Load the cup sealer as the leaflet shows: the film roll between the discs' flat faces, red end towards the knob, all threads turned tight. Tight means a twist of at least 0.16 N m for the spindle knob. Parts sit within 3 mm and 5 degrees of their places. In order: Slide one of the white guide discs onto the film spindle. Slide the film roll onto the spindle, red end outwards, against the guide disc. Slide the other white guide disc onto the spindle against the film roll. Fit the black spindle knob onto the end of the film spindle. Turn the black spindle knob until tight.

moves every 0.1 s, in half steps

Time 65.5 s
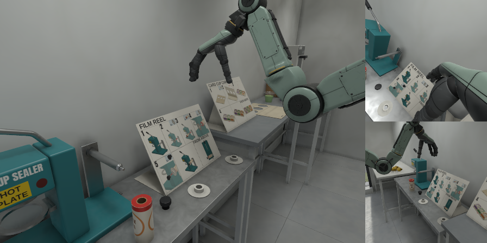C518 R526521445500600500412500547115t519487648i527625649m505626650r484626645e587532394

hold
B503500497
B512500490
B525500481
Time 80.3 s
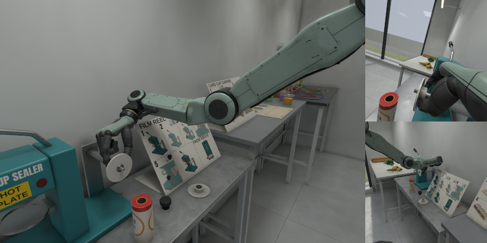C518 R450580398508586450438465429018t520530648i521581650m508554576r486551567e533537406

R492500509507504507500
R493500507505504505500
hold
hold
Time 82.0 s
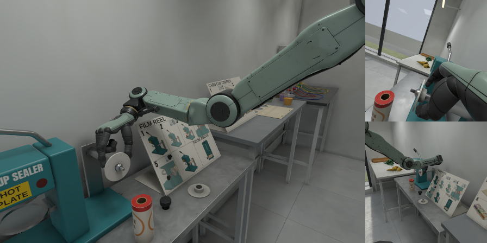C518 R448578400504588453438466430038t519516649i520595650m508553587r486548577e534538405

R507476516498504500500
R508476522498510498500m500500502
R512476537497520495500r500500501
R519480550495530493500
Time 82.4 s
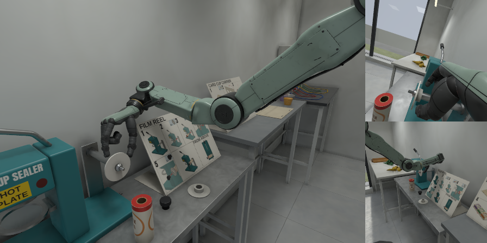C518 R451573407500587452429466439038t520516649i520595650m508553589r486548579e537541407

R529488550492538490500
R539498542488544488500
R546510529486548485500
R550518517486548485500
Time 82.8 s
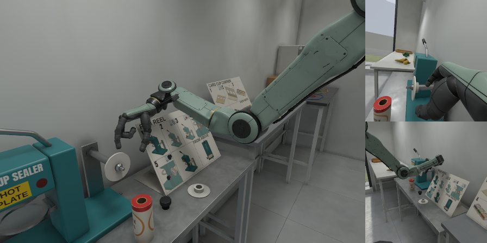C518 R459573415491584446409470470039t520516649i520595650m508553589r486548580e551551405

R553522508486546485500
R555524502486546485500
R554528492486546485500
R555530478486546485500
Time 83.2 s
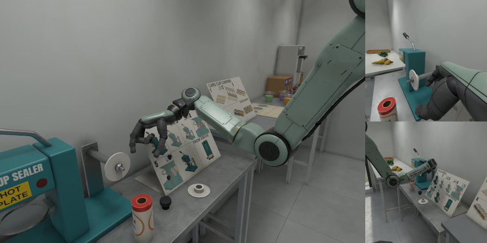C518 R469578415480580443402478503039t520516649i520595650m508553589r486548580e569564393

R548530458486546485500
R541530442484546485500
R530528426482544485500
R521528418484540485500
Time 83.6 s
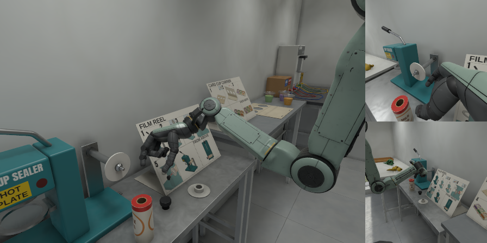C518 R478584403469576443409492540039t520516649i520595650m508553589r486548580e587572374

R510526433488530490500
R502522454493518495500
R498514477496508497500
hold
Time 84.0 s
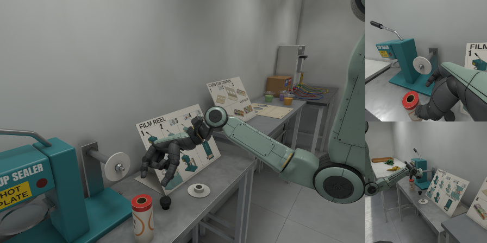C518 R479588392464575444416500555039t520516649i520595650m508553589r486548580e596573366

hold
hold
Ri500501500
Rt500497501i501505501m500500505r500500501
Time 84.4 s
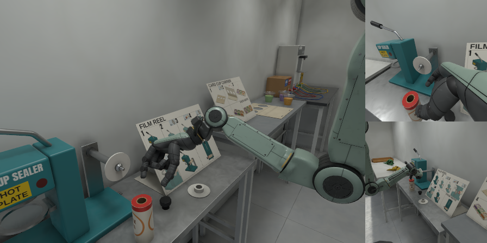C518 R479588392464574444416500554039t520516649i520596650m508553590r486548580e596573366

Rt500488501i503514501m499504524r500498515
Rt500478500i505519500m497529549r498513546
Rt500477499i506523498m497556551r497547562
Rt500482498i505516498m499566533r497575547
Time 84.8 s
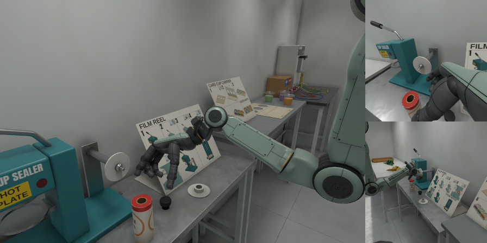C518 R479588392464574444416500554095t520492649i525621650m505592646r484575639e596573366

Ri503509498r499564518
Rm500522500
Rm500507499r500512498
Rr500504499
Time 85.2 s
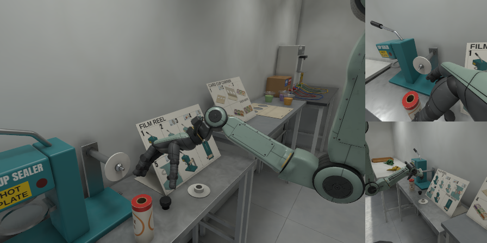C518 R479588392464574444416500554115t520487647i527622650m505626650r483626646e596573366

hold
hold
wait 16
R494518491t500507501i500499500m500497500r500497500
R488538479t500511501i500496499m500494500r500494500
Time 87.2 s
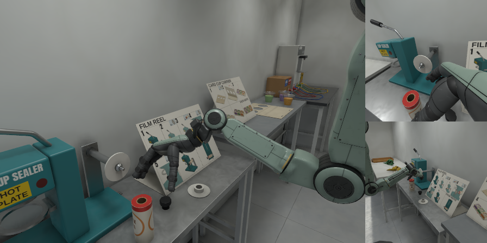C518 R478591391464575444416500554112t520491648i527619651m505624650r483625645e596573365

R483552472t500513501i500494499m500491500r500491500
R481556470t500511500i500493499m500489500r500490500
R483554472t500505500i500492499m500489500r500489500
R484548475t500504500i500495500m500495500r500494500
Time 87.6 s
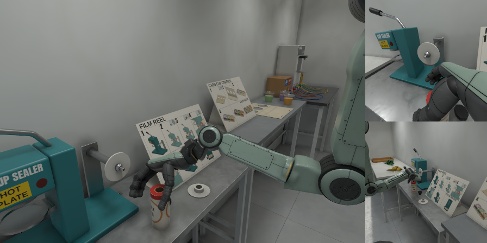C518 R474603384464574444416500554088t520503649i527609650m505611650r484612645e598573364

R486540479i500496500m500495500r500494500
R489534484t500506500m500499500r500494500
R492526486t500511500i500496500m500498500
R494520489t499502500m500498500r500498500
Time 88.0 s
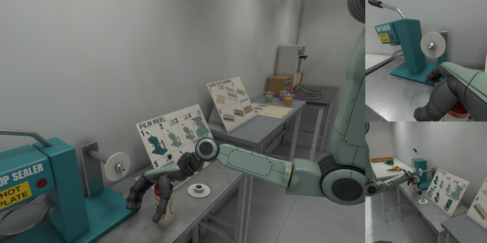C518 R472610381464574444416500554080t520509649i527607650m505609650r484606645e598573364

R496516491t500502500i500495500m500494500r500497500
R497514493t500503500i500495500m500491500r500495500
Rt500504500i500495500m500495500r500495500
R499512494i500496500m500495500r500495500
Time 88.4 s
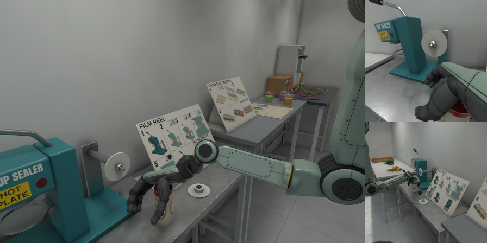C518 R471611381464576445416499554068t520514649i527600650m505601650r484600645e598573364

R499510494496500501500t500503500m500499500
Rt500509500i500495500m500497500
R499506492t500497500i500503500m500502500r500503500
R497490483494494501500t500491500i500507500m500505500r500507500
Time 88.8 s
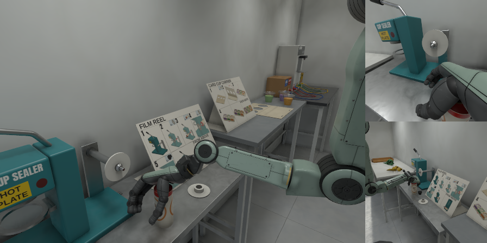C518 R471611379465576445415500553064t520516649i527599650m505600650r484600645e598573364

R498470477494486501500t500487500i500510500m500508500r500509500
R511446486495482505500r500506500
R526434501497482508500
R535436521499486508500
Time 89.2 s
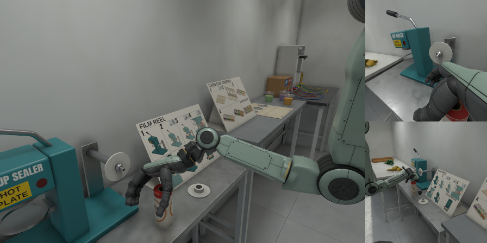C518 R474601377470573439410499543082t520506649i527607650m505607650r484607645e597573365

R533442541499490508500
R528454558501496506500
R524464567
R528476570504500501500
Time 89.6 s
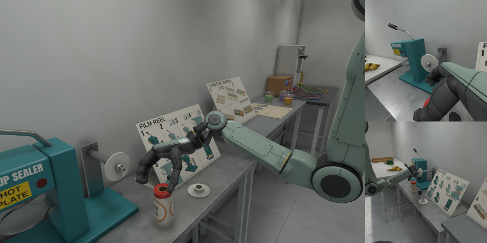C518 R481590390468573439409494540082t520506649i527607650m505607650r484607645e596573366

R531488573504502499500
R532506571503502496500
R531526565501500494500
R525546549499496492500
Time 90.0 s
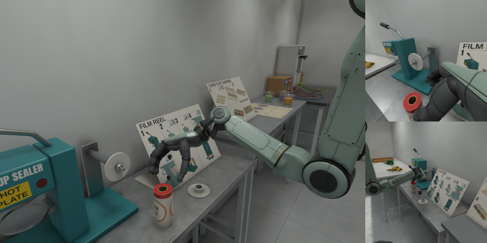C518 R488593405470574440409496541082t520506649i527607650m505607650r484607645e593573370

R517560532498492491500
R501556494495488493500
R487546461494486497500
R482538452498490500500
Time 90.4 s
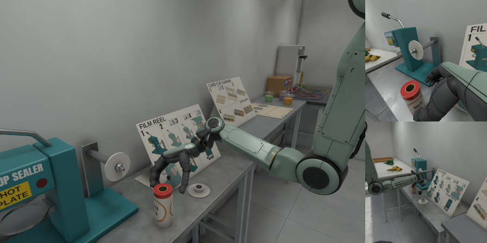C518 R488605402479573435405501532082t520506649i527607650m505607650r484607645e591572372

R487534459500494500500t500502500i500498500m500498500r500498500
R491530470t500505500i500495500m500495500r500495500
R494528479t500505500r500495500
R495524483t500505500i500495500m500495500r500495500
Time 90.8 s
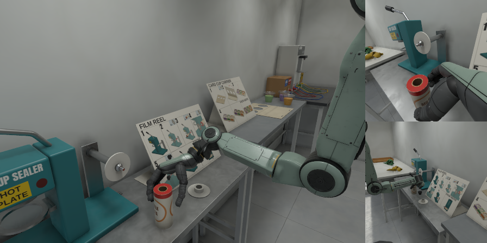C518 R486612395480573434405501530073t520510649i527602650m505603650r484603645e592572370

R496518487t500502500i500498500m500499500r500496500
R497508493t500511500i500494500m500497500r500495500
R498502498t500501500i500498500r500498500
Rt500503500i500495500m500494500r500496500
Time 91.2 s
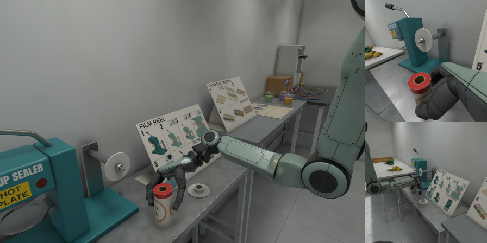C518 R486614394480573434405501530064t520516649i527598650m506599650r484598645e592572370

Rt500503500i500494500m500492500r500493500
Rt500508500i500490500m500490500r500490500
Rt500510500i501489500m500489500r500489500
Rt500502500i500499500m499500500r500496500
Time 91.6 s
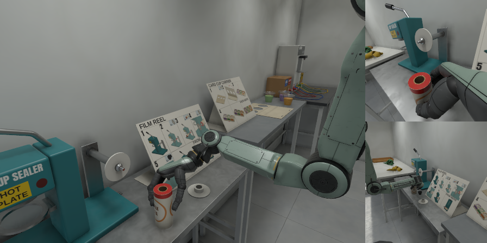C518 R486613394480573435405501530051t520519649i527590650m506589650r484587645e592572370

Rt501512498i500495499m500500499
Rt501523495i500489497m500497498
Rt502527494i500485497m500494498
Rt502524495i500484497
Rt502526494i499480496m500490498r500497500
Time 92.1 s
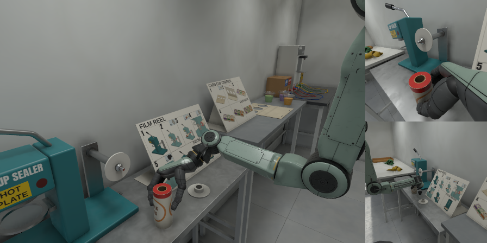C518 R486614394480573435405501530049t519523648i527592650m505591649r484588645e592572370

R500496500
R500492500t503526494r500497500
R500484500
R502478500
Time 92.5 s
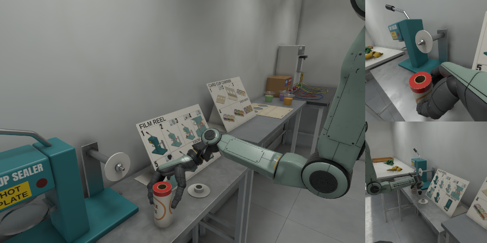C518 R486611394480573435405501530049t519522649i527591650m505590649r484584645e592573370

R502474500
R500470500
R500474502
R500482502
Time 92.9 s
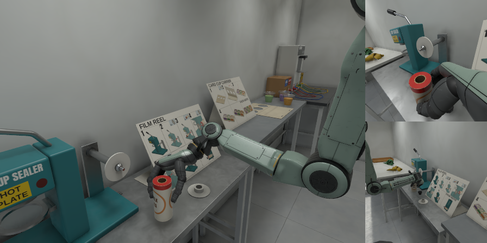C518 R486606394480573435405501530049t519522649i527591650m505590649r484584645e592572370

R500490500
hold
hold
hold
R499492494508494503500
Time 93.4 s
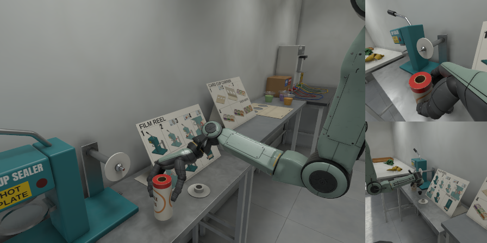C518 R486605394480573435405501530049t519522649i527591650m505590649r484584645e592572370

R497482483519488506500
R494476477529484509500
R493472472536478513500
R493472472540476513500
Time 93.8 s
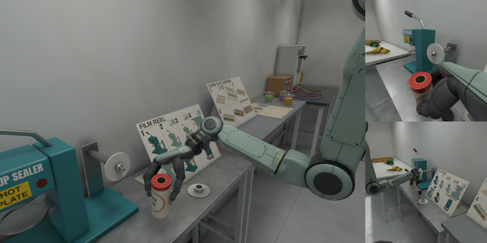C518 R484601390482584449402489517049t520522649i527591650m505590649r484584645e593573368

R493474474541476512500
R494474477539476511500
R494474477538476513500
R494474477540476513500
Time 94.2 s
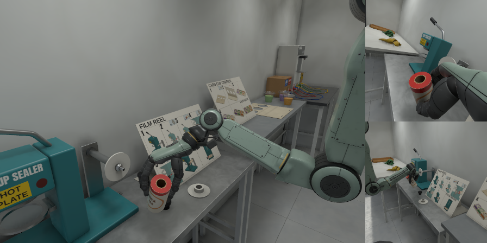C518 R483596385480595474403478493049t520522649i527591650m505589649r484584645e595573366

R494476479540476513500
R496478479538478513500
R496478477538478513500
R496478479541476512500
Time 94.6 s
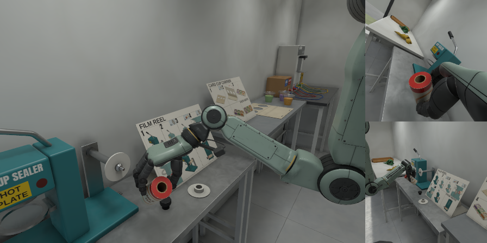C518 R481591382473596501409474468049t520522649i527591650m505589649r484584645e597573365

R496478479541476512500
R496478479541476512500
R496478479541476512500
R495478481538476513500
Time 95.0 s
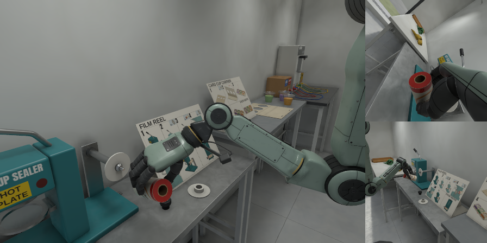C518 R480586378462589525419481444049t521522649i527591650m505589649r484584645e600573364

R493480484538478513500
R488482490541478512500
R482482497539478509500
R477486504529484507500
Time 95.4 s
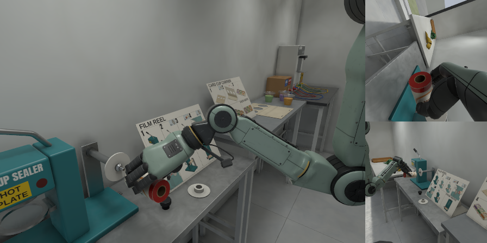C518 R476581377449574543431495427049t521522649i527591650m505589649r484584645e601573364

R476490510519490506500
R484494507509496504500t500527493m501492498
R497498504
hold
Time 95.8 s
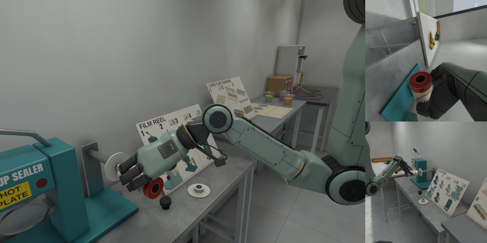C518 R473580378445569547435500424049t521522648i527591650m505589649r484584645e599573364

hold
R497498504502498500500
R493498507502496502500
R488500510502496502500
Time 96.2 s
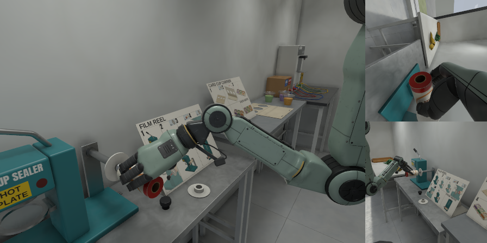C518 R472580379444568547436500423049t520522648i527591650m505589650r484584645e598573364

R485498514
R483498515502498500500
R481498515
R483498515
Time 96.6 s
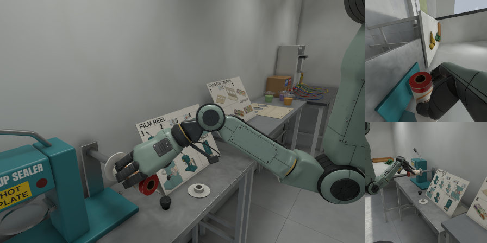C518 R468580382443567547437500422049t520522648i527591650m505589650r484584645e594573365

R483498515
R483498517
R481498517
R474500520
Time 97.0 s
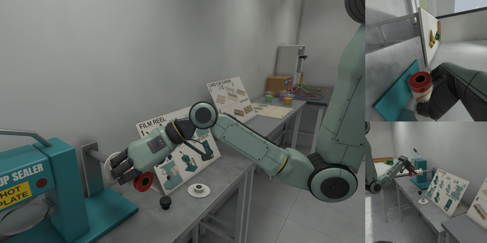C518 R464580386443567547437500422049t520522648i527591650m505589649r484584645e589572366

R469500525
R464498530
R459498533
R457498537
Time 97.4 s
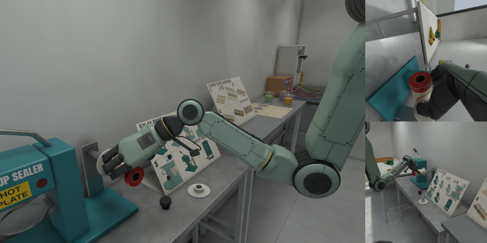C518 R456580393443567547437501422049t520522648i527591650m505589649r484584645e581571369

R455500536
R457498537
R459498535
R464500530
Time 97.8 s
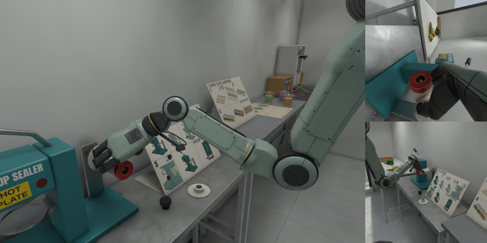C518 R446580401443567547437501422049t520522648i527591650m505589649r484584645e571569374

R471498525
R478498520
R481498517
R486498512
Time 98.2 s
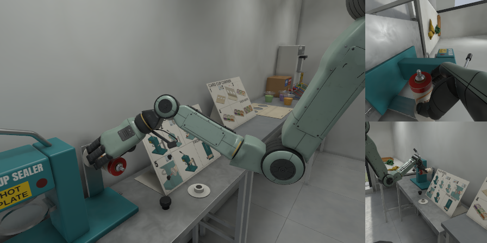C518 R440580406443567547437501422049t520522648i527591650m505589649r484584645e565566377

R490498508
R495498505
hold
hold
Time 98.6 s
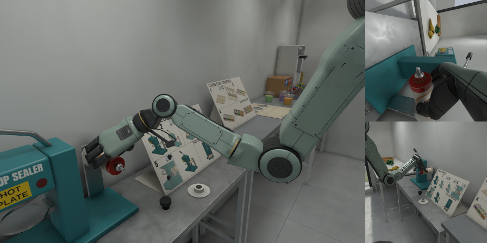C518 R439580406443567547437501422049t521522648i527591650m505589649r484584645e564566377

R498500502t500514498i500490499m500496499
R500500500t499500500i500499500m500499500
Rt500499500i500501500m500501500r500501500
R500500500
Rt500500499i500501500m500501500r500502500
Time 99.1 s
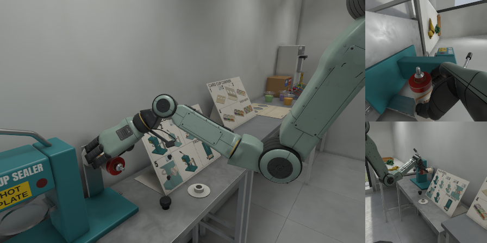C518 R439580406443567547437500422053t521519648i528593650m505591650r484585645e564566377

Ri500501500m500502500r500502500
Rt499496500i500505500m500505500r500506500
Rt499491501i500509500m500508500r500512500
Rt499489501i500510500m500510500r500515500
R502498498t499490500i500510500m500511500r500516500
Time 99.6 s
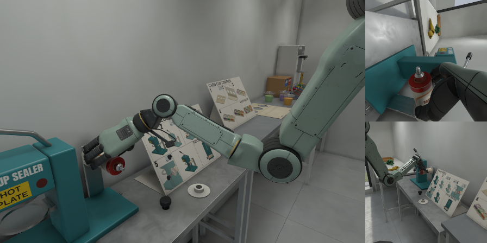C518 R439580406443567547437500422069t520512649i528601650m505599650r484597645e564566377

R514484488
R528468479t500497500i500502500
R538456470498500500500
R544450469494504499500
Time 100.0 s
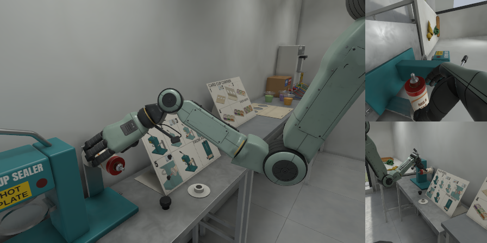C518 R444575403442567547437500422082t519506648i528607650m505606650r484607645e567567375

R551450487480512500500
R558458507465520500500
R561476523458526498500
R561494532458530498500
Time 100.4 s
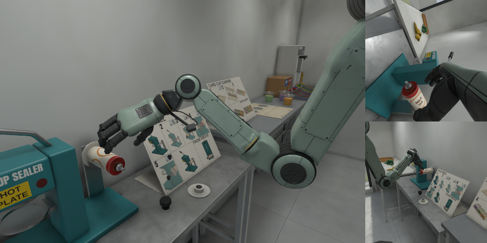C518 R456565401447575539429486431082t520506649i528606650m505606650r484607645e573569375

R562514538458530496500
R563528542458530494500
R565536544460532495500
R565542544460532495500
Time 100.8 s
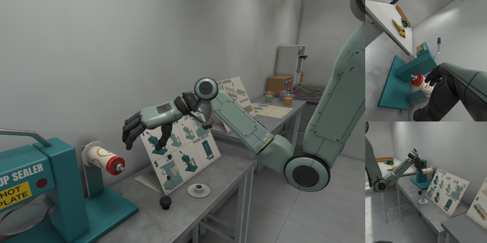C518 R470569409457587524415470457082t520506649i528606650m505606650r484607645e583571374

R561544544461532493500
R559548541461532493500
R561550542463532493500
R561550542463532493500
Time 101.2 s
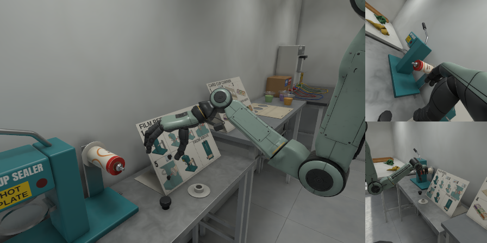C518 R486581419465594502407465494082t520506649i528606650m505606650r484607645e592572370

R561550542463532493500
R562552540463532493500
R562552538463534493500
R562552538465534493500
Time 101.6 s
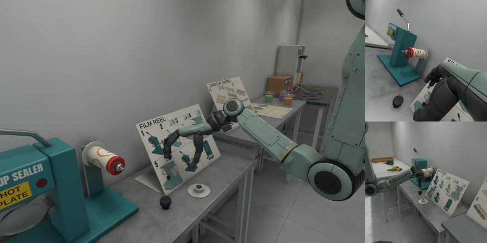C518 R501593427467593482408472527082t520506649i528606650m505606650r484607645e597573367

R564554538465532492500
R565552536463532493500
R563552536465534493500
R559552535467532492500
